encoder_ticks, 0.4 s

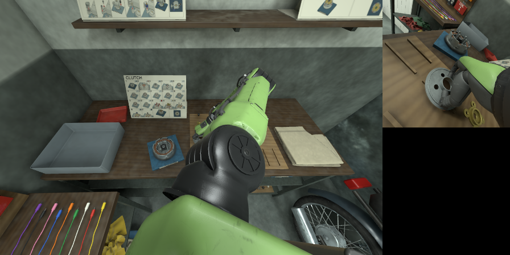R joints -64 81 78 35 46, 208 -512 23, 0 0 -100, 76 64 0, 21, tips 16 22 107, 17 70 108, 6 45 63, -10 43 56. Torso joints 827. Base. Head -66 52. Camera 80 -69 725, 25 -56 -79, -91 -41 0
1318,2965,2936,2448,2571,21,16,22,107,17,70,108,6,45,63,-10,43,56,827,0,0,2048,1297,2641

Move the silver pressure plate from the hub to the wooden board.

1318,2965,2935,2450,2571,6,16,27,105,18,62,105,6,45,63,-10,43,56,822,0,0,2048,1297,2641
